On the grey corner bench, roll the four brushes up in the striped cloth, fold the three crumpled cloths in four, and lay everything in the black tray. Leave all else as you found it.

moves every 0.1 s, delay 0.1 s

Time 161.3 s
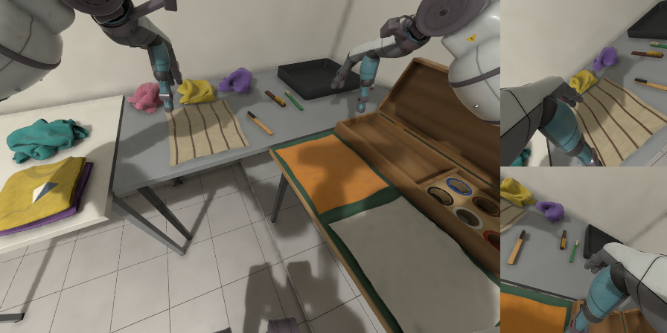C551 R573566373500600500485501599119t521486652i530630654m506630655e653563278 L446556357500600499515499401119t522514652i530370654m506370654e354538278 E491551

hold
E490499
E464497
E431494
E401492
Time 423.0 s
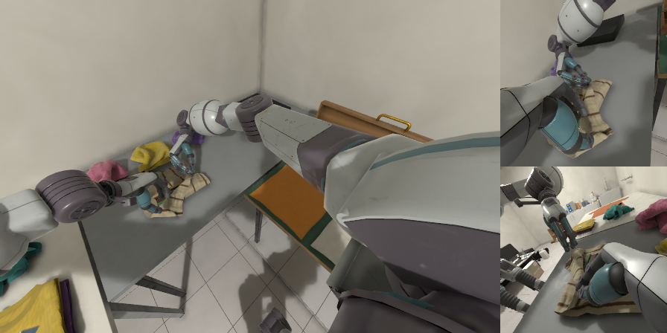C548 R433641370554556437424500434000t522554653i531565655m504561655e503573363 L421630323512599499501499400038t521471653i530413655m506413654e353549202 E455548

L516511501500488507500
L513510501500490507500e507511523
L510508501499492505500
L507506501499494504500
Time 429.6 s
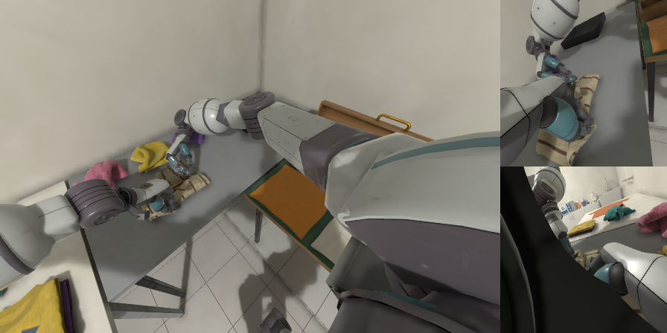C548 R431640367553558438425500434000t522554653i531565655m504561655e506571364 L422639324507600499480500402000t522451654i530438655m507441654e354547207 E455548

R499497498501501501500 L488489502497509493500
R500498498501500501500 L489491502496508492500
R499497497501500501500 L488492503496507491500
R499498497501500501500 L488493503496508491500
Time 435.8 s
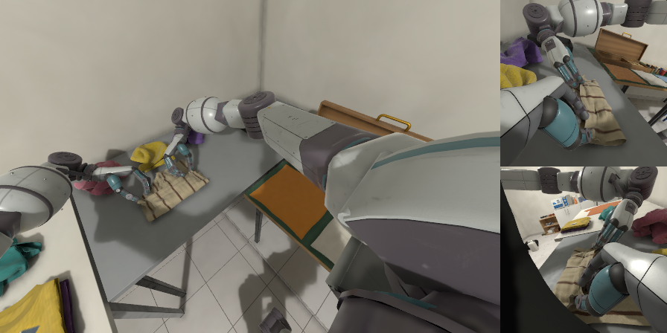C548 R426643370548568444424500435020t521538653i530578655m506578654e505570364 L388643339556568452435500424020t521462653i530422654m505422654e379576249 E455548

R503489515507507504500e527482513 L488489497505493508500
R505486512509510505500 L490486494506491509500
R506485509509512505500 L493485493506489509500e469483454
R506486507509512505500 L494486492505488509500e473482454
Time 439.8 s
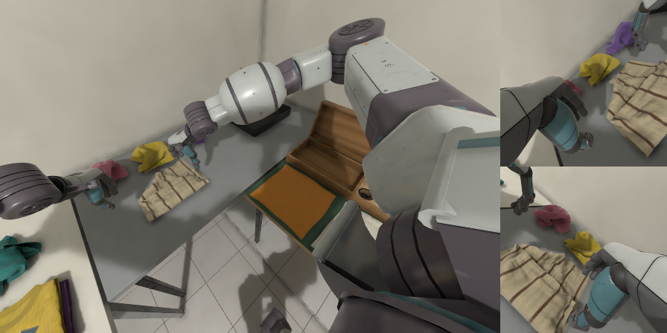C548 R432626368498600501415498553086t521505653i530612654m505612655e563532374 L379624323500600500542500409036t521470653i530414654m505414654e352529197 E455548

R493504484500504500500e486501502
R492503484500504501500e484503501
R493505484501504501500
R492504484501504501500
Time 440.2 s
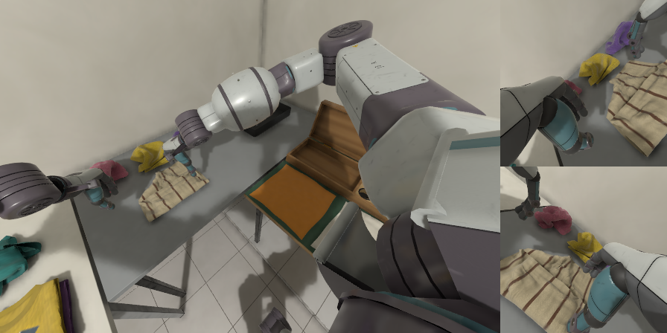C548 R429627361498600502419497558098t521498653i530617654m505617655e557534375 L379625323500600500542500409036t521470653i530414654m505414654e352529197 E455548

R493507483500504500500
R492506483500504500500
R492508481501504500500
R492509482501505501500e480506501
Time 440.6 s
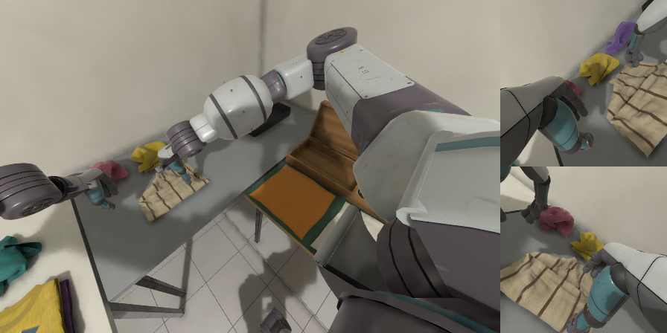C548 R426630354497600503422496563098t521498653i530617654m505617655e550537375 L379625323500600500542500409036t521470653i530414654m505414654e352529197 E455548

R493510483500505501500
R494511486500505500500
R495512489501504500500
R497513493501503500500
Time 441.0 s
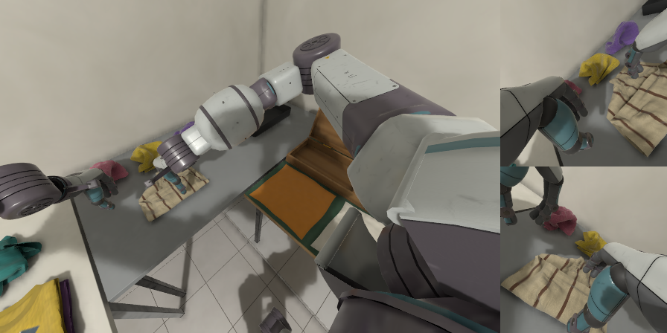C548 R423634347496600503427495569098t521498653i530617654m505617655e542540375 L379624323500600500542500409036t521470653i530414654m505414654e352529197 E455548

R499515496500502500500
R499515498
R499514499e495506499
R500511499e495503499
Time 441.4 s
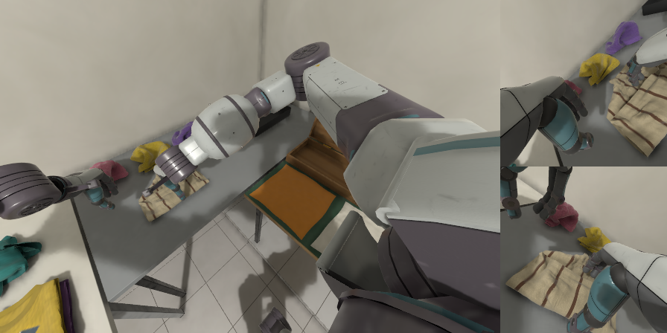C548 R422640345496600504430494571098t521498653i530617654m505617655e538545375 L379625323500600500542500409036t521470653i530414654m505414654e352529197 E455548

R500507500
R500505500
hold
hold
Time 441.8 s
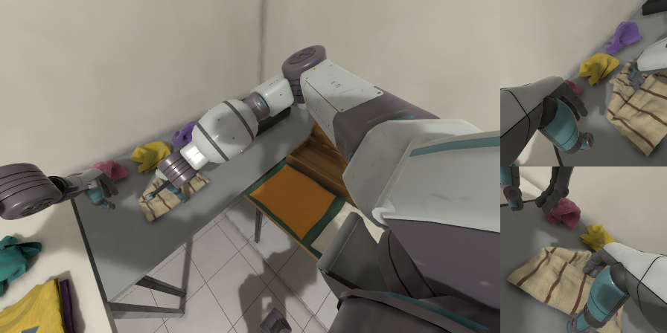C548 R422643345496600504429494571098t521498653i530617654m505617655e537546375 L379625323500600500542500409036t521470653i530414654m505414654e352529197 E455548

hold
R500501500
R500502500
R500504500
R501505500
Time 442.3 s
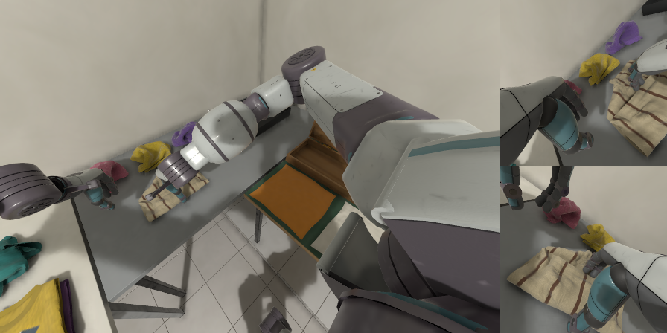C548 R422644345496600504429494571098t521498653i530617654m505617655e537546375 L379625323500600500542500409036t521470653i530414654m505414654e352529197 E455548

R501506500
R500505500
R500504499
R500503500
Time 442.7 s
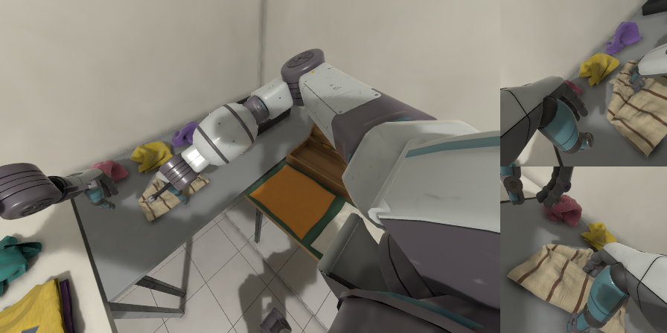C548 R422646345496600504430495571098t521498653i530617654m505617655e537548375 L379625323500600500542500409036t521470653i530414654m505414654e352529197 E455548

R500503500
hold
hold
hold
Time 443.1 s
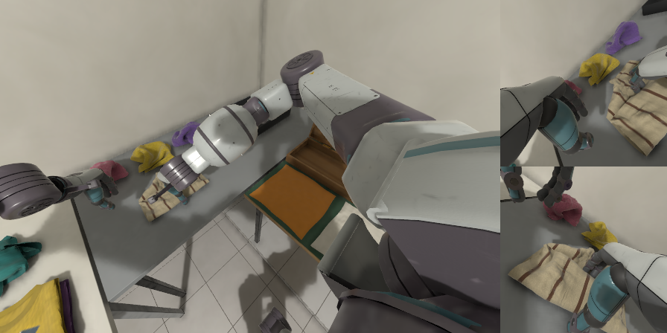C548 R422647345496600504430494571099t521498653i530618654m505617655e536549375 L379625323500600500542500409036t521470653i530414654m505414654e352529197 E455548

R500500500498501499500t500502500i500498500m500499500
R500500500496501498500t500505500i500495500m500496500
R499500500497500498500t500508500i500492500m500492500
Rt500510500i500490500m500490500
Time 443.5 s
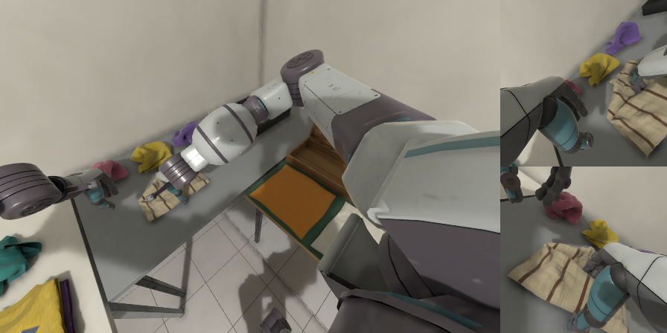C548 R422647345498600501430498571092t522502653i530614654m505615655e536548375 L379625323500600500542500409036t521470653i530414654m505414654e352529197 E455548

R500500499t500511500i500489500m500490500
Rt500511500i500489500m500490500
Rt500500501i500499500m500495500
Rm500495500
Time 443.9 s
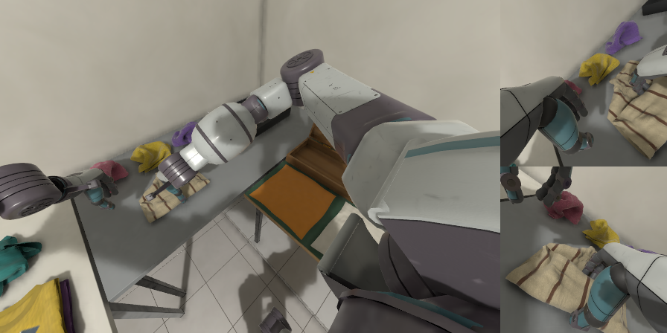C548 R422647344498600501430499571077t521508653i530607654m505604655e536548375 L379625323500600500542500409036t521470653i530414654m505414654e352529197 E455548

Rt500504500i500497500m500499499 L500500500
Rt500509500i500495501m500499500
Rt500512499i500493500m501497499
hold
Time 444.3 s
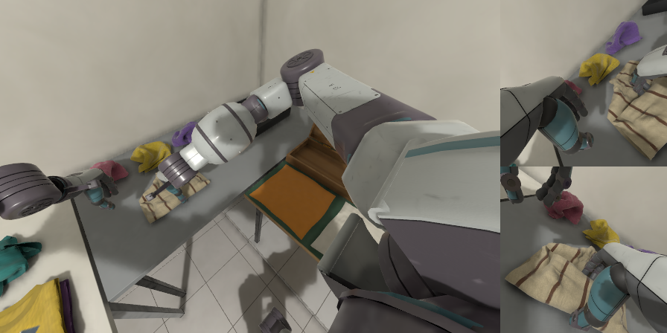C548 R422647344499600500430499571077t521508653i530606655m505604654e536548375 L379625323500600500542500409036t521470653i530414654m505414654e352529197 E455548

Rt501511500
Rt501511500i500493500
Rt501511500i500493500m500496500
Rt501509500i500494500m500497500
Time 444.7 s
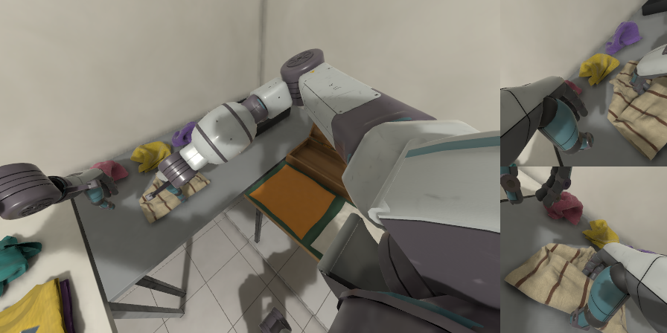C548 R422647345498600501430498571075t521509653i530605654m506603654e536548375 L379625323500600500542500409036t521470653i530414654m505414654e352529197 E455548

Rt501507500i500495500m500498500
Rt501508500
hold
Rt500509500i500494500m500497500
Rt501510500
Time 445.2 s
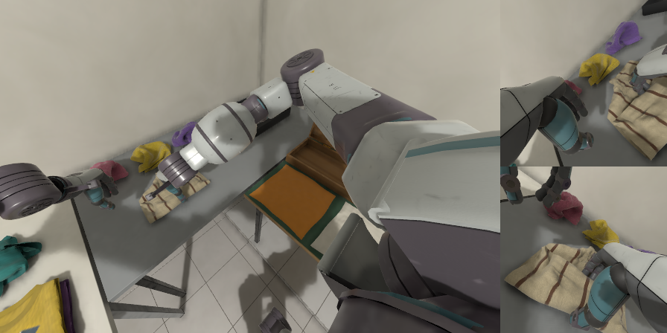C548 R422647345498600501430498571075t521509653i530605654m506603654e536548375 L379625323500600500542500409036t521470653i530414654m505414654e352529197 E455548

Rt501511500i500493500
hold
hold
Rt501510500i500494500
Rt500508500i500495500m500498500
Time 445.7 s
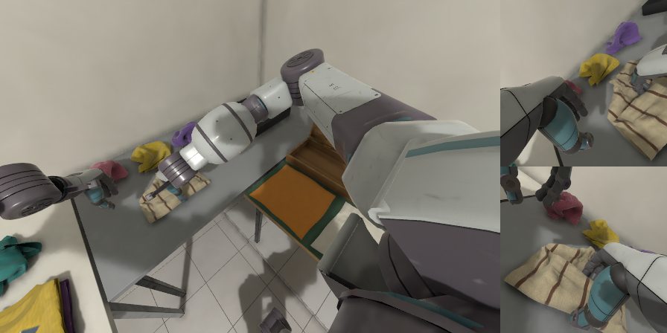C548 R422647345498600501430498571074t521509653i530605654m506603654e536548375 L379625323500600500542500409036t521470653i530414654m505414654e352529197 E455548

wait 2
Rm500497500
Rt501510500i500494500
Rt501511500i500493500
Rt501509500i500494500
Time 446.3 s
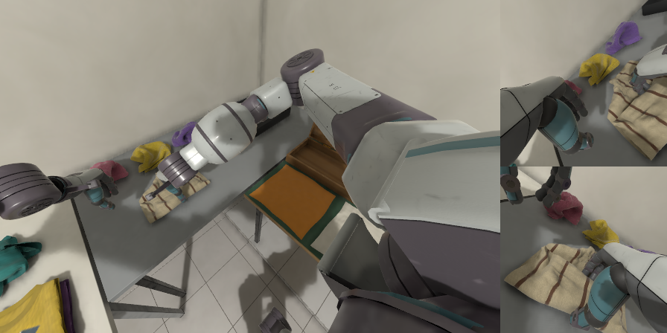C548 R422647345498600501430498571075t521509653i530605654m506603654e536548375 L379625323500600500542500409036t521470653i530414654m505414654e352529197 E455548

R501501500t501504500i500498500m500501500
R501501500501500499500t500499500i500503500m500505500
Rt500497500i500504500m500507500
Ri500504500
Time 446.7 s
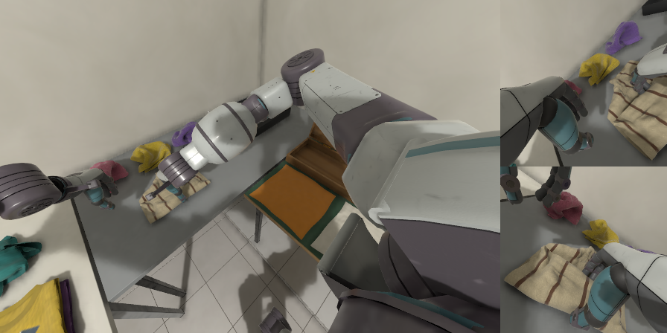C548 R422647345499600501430498571076t521509653i530606654m506605654e536548375 L379625323500600500542500409036t521470653i530414654m505414654e352529197 E455548

Rt500497500
Rt500499500
hold
hold
R500493500e501493501
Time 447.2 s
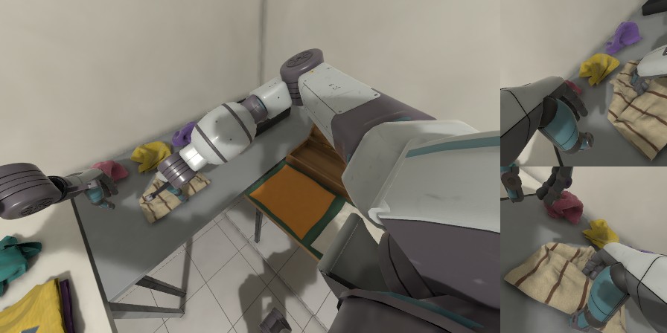C548 R422647344499600502430498571083t521506653i530610654m506610654e536548375 L379625323500600500542500409036t521470653i530414654m505414654e352529197 E455548

R500486500e502489501
R500482500500499501500e505488501
R500483500
R500490501
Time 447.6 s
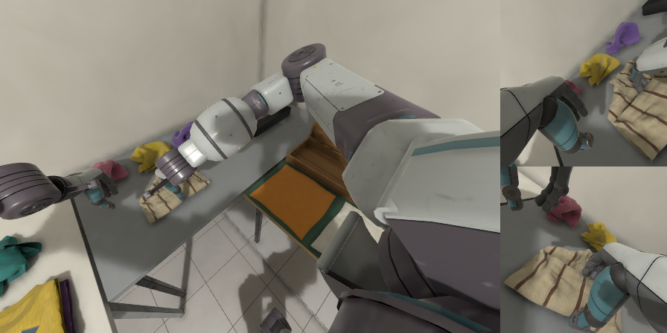C548 R422642345499600502429498571083t521506653i530610654m506610654e537544375 L379625323500600500542500409036t521470653i530414654m505414654e352529197 E455548

hold
hold
hold
R499497501500497500500t500503500i500497500m500498500
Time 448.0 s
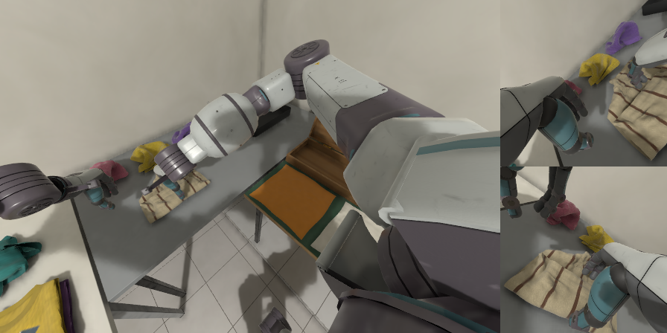C548 R422640345498600501429498571083t521506653i530610654m506610654e538543375 L379625323500600500542500409036t521470653i530414654m505414654e352529197 E455548

R498494504500493500500t500506500i500494500m500495500
R496492507500489500500t500509500i500491500m500492500
R496491509499485499500t500510500i500494500m500490500
R495491510499484499500t500504500i500495500m500495500e510486500
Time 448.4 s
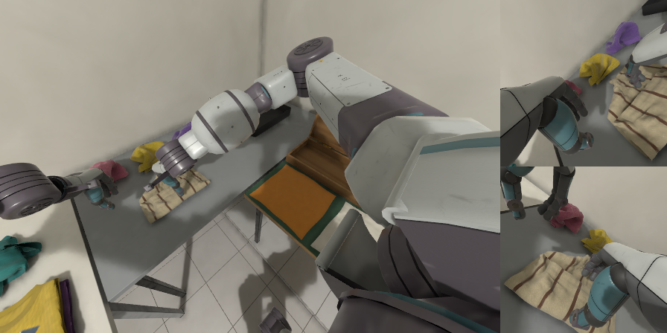C548 R421637346498600501423498564072t521512653i530604654m506605654e540541375 L379624323500600500542500409036t521470653i530414654m505414654e352529197 E455548

R494491509499484500500t500503500i500496500m500496500e508484500
R494492509500483500500t501500500i500498500m500499500
R494493509500483500500t500504500i500497500m500498500
R494493510499484500500t500502500i500499500
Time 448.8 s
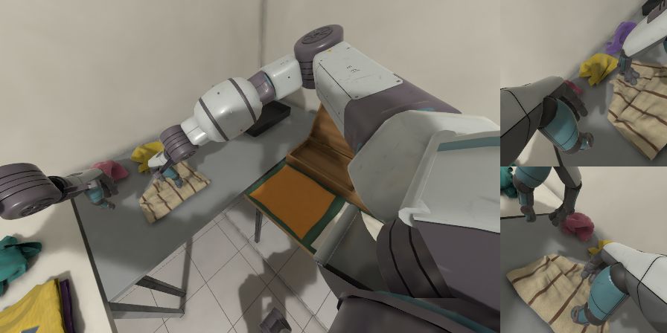C548 R419634350499600501410499543061t521517653i530598654m506599654e543535375 L379625323500600500542500409036t521470653i530414654m505414654e352529197 E455548

R493494510499484500500t500502500i500498500
R492496510500484499500t500499500i500500501e492480498
R492497509500484499500t500499500i500500501e490481498
R491497510499484500500i500501500e493490499
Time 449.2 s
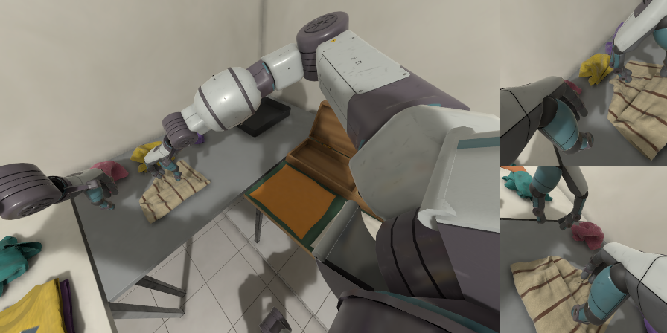C548 R416632354500600500402500520058t522519653i530597655m506597654e542529375 L379625323500600500542500409036t521470653i530414654m505414654e352530197 E455548

R492501509499484499500i500500499e493501500
R490498511500483500500
R490499510500483500500t500501500
R491502510500484500500
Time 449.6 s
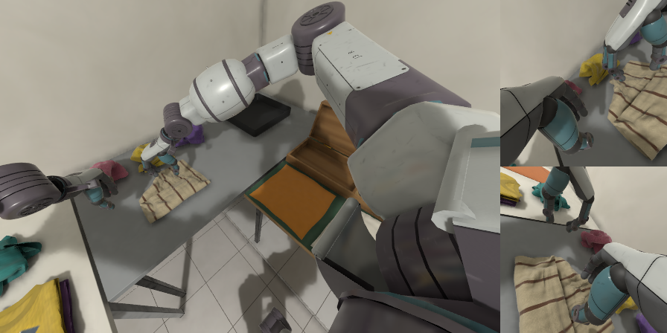C548 R411631359501600500400501493059t521518653i530597654m506597654e538527375 L379624323500600500542500409036t521470653i530414654m505414654e352529197 E455548

R490501510500484500500
R490502510500483500500
R489503511499483500500
R489504511499484500500e487523499
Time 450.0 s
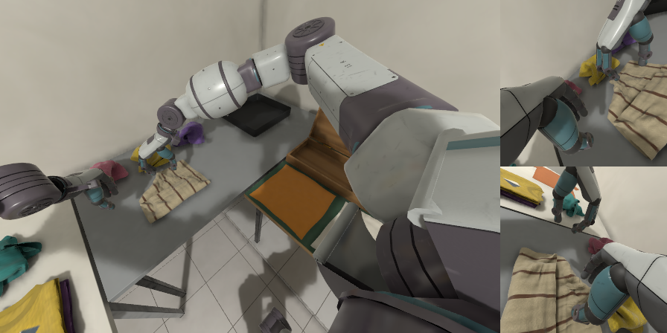C548 R408631363501600500404501472058t522519653i530597654m506597654e536534375 L379625323500600500542500409036t521470653i530414654m505414654e352529197 E455548

R489504511500484501500e485520498
R488504511501483501500e482519497
R489506511500484500500
R489505510500486500500
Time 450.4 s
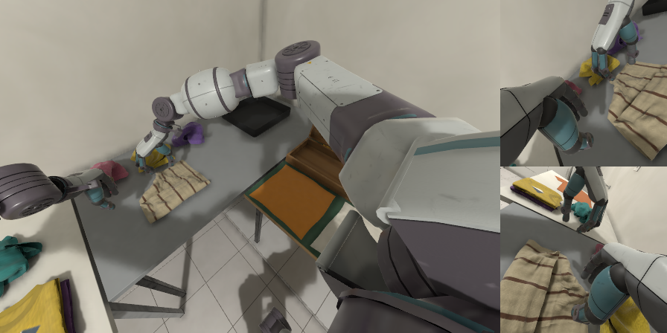C548 R403633368500600500414500450058t522519653i530597654m506597654e529544374 L379625323500600500542500409036t521470653i530414654m505414654e352530197 E455548

R490505509500488500500
R492504506500491500500
R495503504500493500500
hold
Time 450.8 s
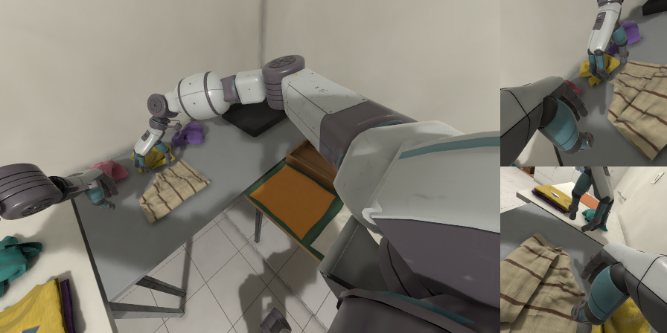C548 R399635371500600499424499435058t522519653i530597654m506597654e521550373 L379625323500600500542500409036t521470653i530414654m505414654e352530197 E455548

R500501501
hold
hold
hold
hold
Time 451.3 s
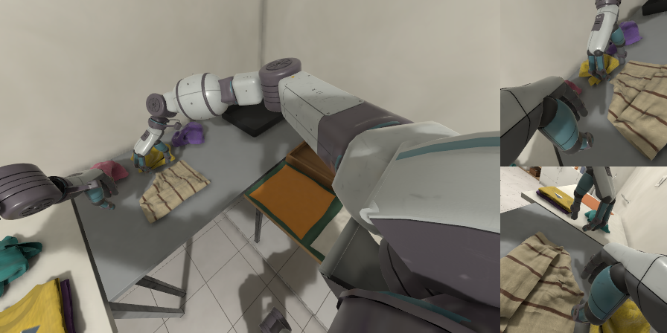C548 R398635372500600499426499432058t522519653i530597654m506597654e520551372 L379625323500600500542500409036t521470653i530414654m505414654e352530197 E455548

R499503501501500500500
R498507502
R497511502
R496514502e493504498
R497515502501500500500e492504499
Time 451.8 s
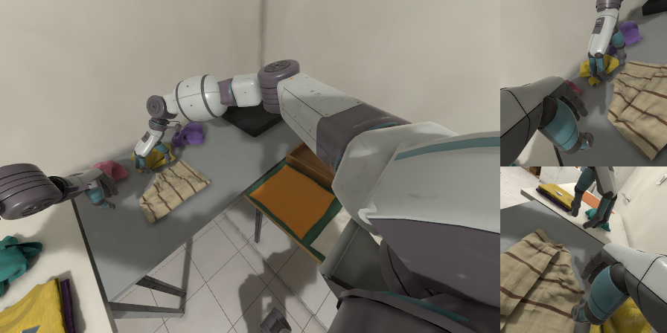C548 R397638373500600500426500432058t522519653i530597654m506597654e518553372 L379625323500600500542500409036t521470653i530414654m505414654e352530197 E455548

R498515502
R499513501
R500511500
R500509500
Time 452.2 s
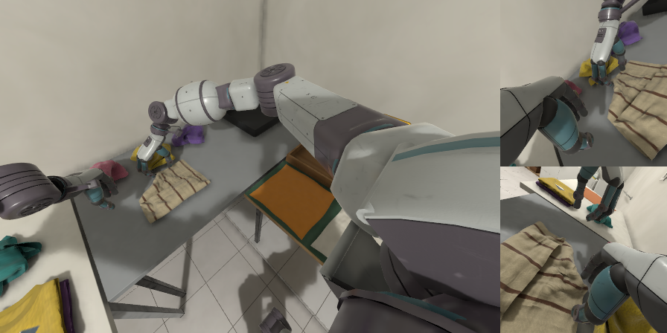C548 R396644373500600501426501432058t522519653i530597654m506597654e516555371 L379624323500600500542500409036t521470653i530414654m505414654e352529197 E455548

R500507500
hold
R500501500
hold
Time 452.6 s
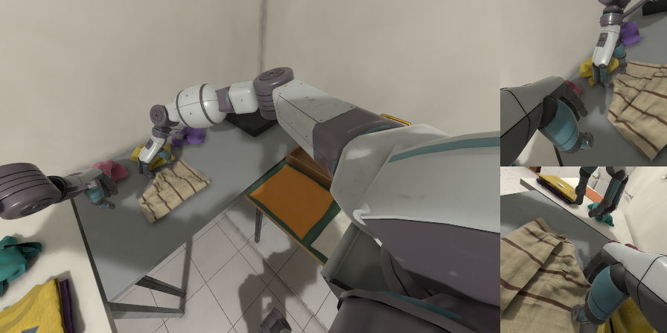C548 R396647373500600501426501432058t522519653i530597654m506597654e516557370 L379624323500600500542500409036t521470653i530414654m505414654e352529197 E455548

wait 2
R500501500
R500502500
R500503500
R500503500
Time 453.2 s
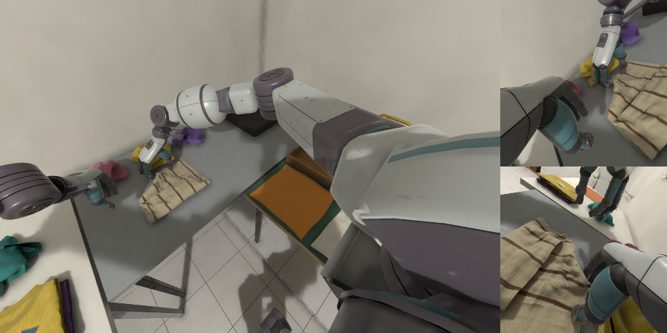C548 R396647373500600501426501432058t522519653i530597654m506597654e516557370 L379624323500600500542500409036t521470653i530414654m505414654e352529197 E455548

hold
R500502500
hold
hold
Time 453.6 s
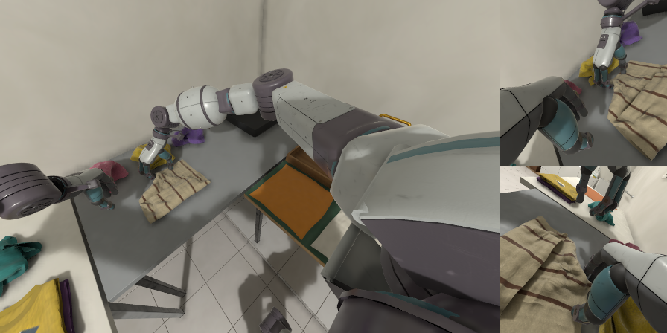C548 R396648373500600501426501432058t522519653i530597654m506597654e516558370 L379624323500600500542500409036t521470653i530414654m505414654e352529197 E455548

hold
Rt500502500i500499500m500498500
Rt500505500i500496500m500495500
hold
Rt500504500i500496500m500495500
Rt500504500i500496500m500495500
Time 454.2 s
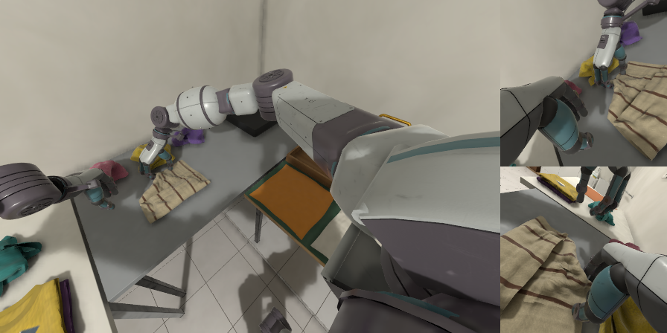C548 R396648373500600501426501432051t522523653i530594654m506593654e516558370 L379624323500600500542500409036t521470653i530414654m505414654e352529197 E455548

R500501500i500496500m500495500
R500502500t500504500i500496500m500495500
R500503500t500504500i500496500m500495500
Rt500504500i500496500m500495500
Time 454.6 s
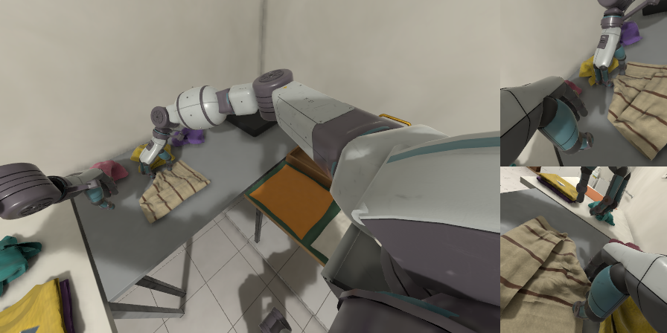C548 R396648373500600501426501432042t522526653i530589654m506587654e516558370 L379624323500600500542500409036t521470653i530414654m505414654e352529197 E455548

Rt500505500i500496500m500495500
Rt500505500i500496500m500495500
Rt500505500i500496500m500495500
Rt500505500i500496500m500495500
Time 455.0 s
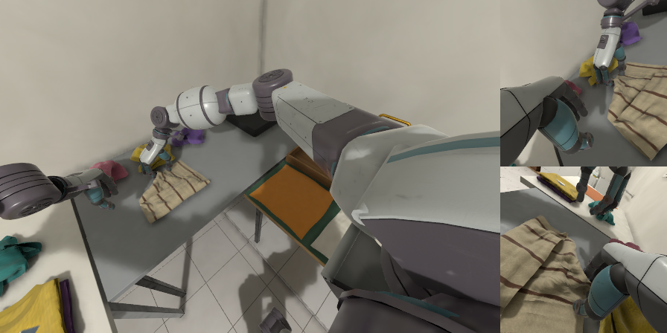C548 R396648373500600501426501432032t522530653i529584654m506581654e515558370 L379624323500600500542500409036t521470653i530414654m505414654e352529197 E455548

Rt500506500i500496500m500495500
Rt500506500i500496500m500495500
Rt500506500i500496500m500495500
R500502499t500506499i500496500m500495500
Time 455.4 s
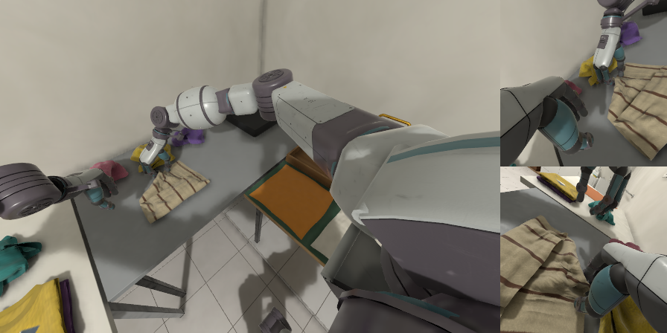C548 R396648373500600501426501432021t521535654i529579654m506574655e515558370 L379624323500600500542500409036t521470653i530414654m505414654e352529197 E455548

Rt500506499i500496500m500495500
Rt500506500i500496500m500495500
R500503500i500496500m500495500
Rt500504500i500496500m500495500
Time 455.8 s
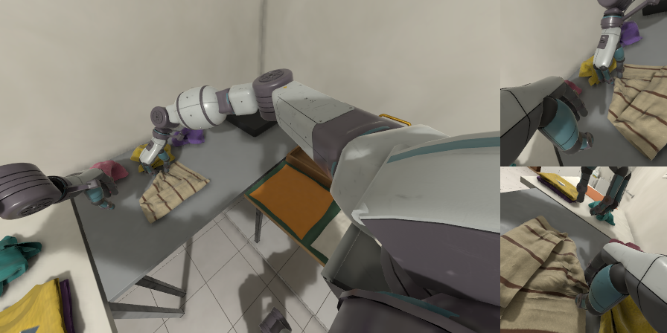C548 R396648373500600501426501432009t521541653i529574654m506568655e516558370 L379624323500600500542500409036t521470653i530414654m505414654e352529197 E455548

R500503500t500506500i500495500m500495500
Rt500506500i500495500m500496500
Rt500506500i500495500
Rt500507500i500495500
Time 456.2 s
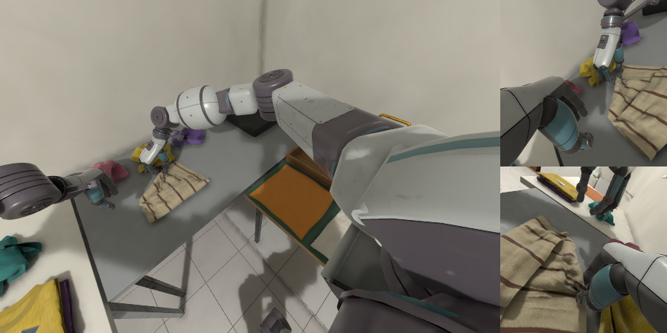C548 R396648373500600501426501432000t521546654i529569655m506562655e516558370 L379624323500600500542500409036t521470653i530414654m505414654e352529197 E455548

Rt500507499i500494499
R500503500t500503499i500493499
Rt501517494i500489496m500495497
Rt503530488i499481491m500491495
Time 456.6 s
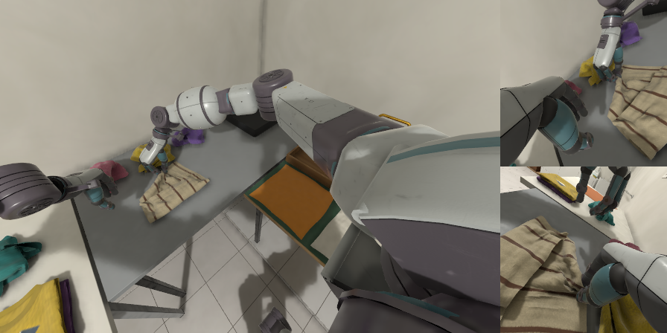C548 R396648373500600501426501432000t521548655i530567656m506561655e516558370 L379624323500600500542500409036t521470653i530414654m505414654e352529197 E455548

Rt505540482i498475488m501489494
R500502500
Ri498474488
R500503499
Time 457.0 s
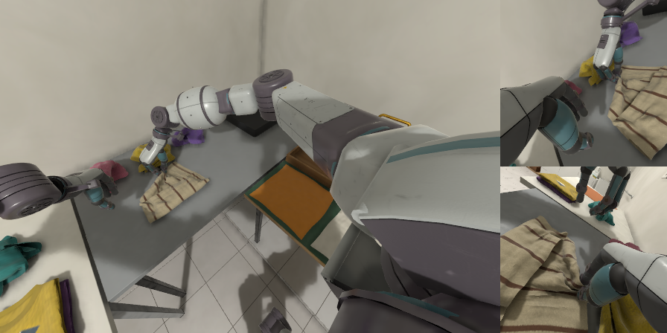C548 R396648373500600501426501432000t521552653i532567656m507556652e516558370 L379624323500600500542500409036t521470653i530414654m505414654e352529197 E455548

hold
hold
hold
hold
R500503500
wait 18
R500500499 L499500501500503500500
R501496499501499501500 L498500502500507500500
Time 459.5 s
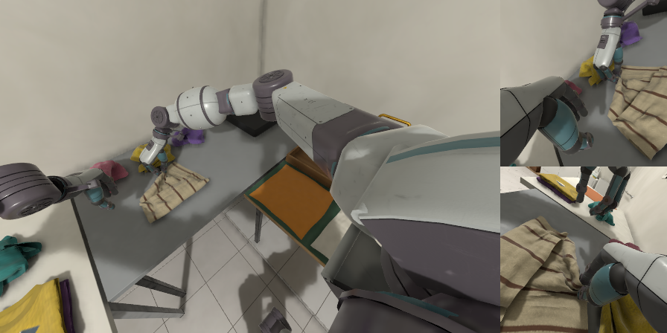C548 R396648373500600501426500432000t521552653i532567656m507556653e516558370 L379624323500600500542500409036t521470653i530414654m505414654e352529197 E455548

R502490498t505535483 L496500502499511500500
R504485497502500502500 L495500503499514500500e501490500
R505483496502500502500 L495500504500516500500
R505483496502500502500 L495500504500516500500
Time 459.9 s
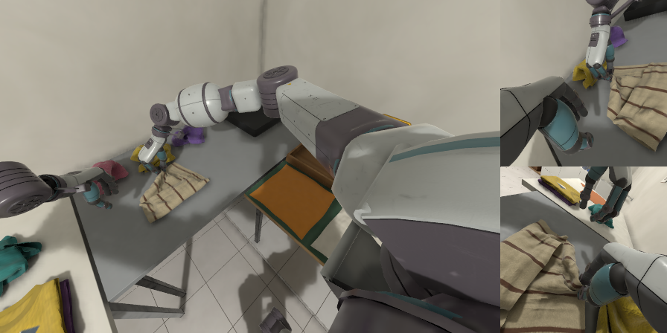C548 R398643372497600503427501432000t521552653i532567656m507556653e520555372 L378625324500600499522499402036t521470653i530414654m505414654e352526196 E455548

R505485495502500502500 L495500504500516499500
R505486495502500502500e512487504 L494500504500515499500
R506486494503500503500 L494500504500515500500e502492506
R508485493504500504500 L493501505500516500500
